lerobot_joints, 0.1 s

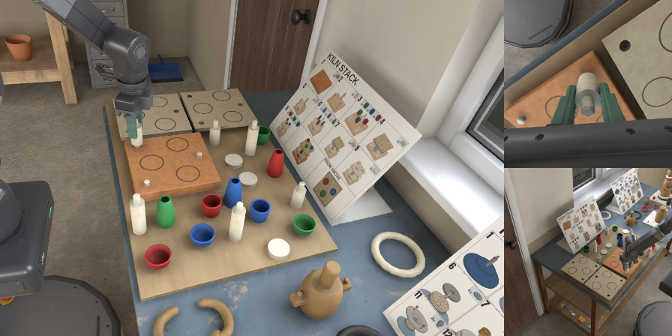R joints -46 31 107 0 42 68, 374 229 97, 0 0 -100, 38 93 0, 29. Torso joints 445. Base. Camera 386 -615 724, 27 70 -66, 96 -25 13
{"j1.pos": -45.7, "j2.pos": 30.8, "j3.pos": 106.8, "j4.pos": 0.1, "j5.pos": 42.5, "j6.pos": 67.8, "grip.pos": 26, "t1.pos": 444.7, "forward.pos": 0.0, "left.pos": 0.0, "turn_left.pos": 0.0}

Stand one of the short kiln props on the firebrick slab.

{"j1.pos": -45.7, "j2.pos": 31.6, "j3.pos": 107.1, "j4.pos": 0.1, "j5.pos": 41.3, "j6.pos": 67.8, "grip.pos": 21, "t1.pos": 444.7, "forward.pos": -0.1, "left.pos": 0.0, "turn_left.pos": 0.0}
